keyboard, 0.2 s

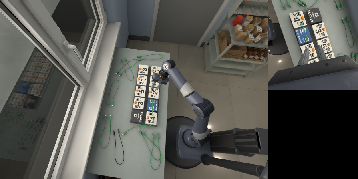R 156 957 410, -30 90 -32, -95 -25 19, 32. Base. Camera 1935, -1 93 38, 100 1 0

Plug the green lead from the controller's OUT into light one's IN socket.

> a8 r17 s12 k1 e3
